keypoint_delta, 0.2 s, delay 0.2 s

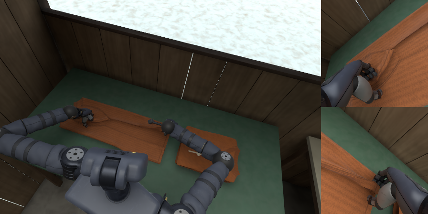R 114 1051 601, -2 100 -6, 30 7 95, 35, tips 15 22 124, 21 72 125, 4 72 125, -13 73 122, -27 74 109. L -379 1048 642, -3 99 -14, -23 -15 -96, 40, tips 15 -19 124, 21 -74 125, 4 -75 126, -12 -75 122, -28 -77 109. Base. Camera 1078, 6 80 60, 100 -7 0

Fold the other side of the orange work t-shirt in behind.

R496500488499499493502500502t500500500i500500500m500500500r500500500l500500500 L494501488499496493498500492t500500501i500499500m500500500r500500499l500500500 B500500500
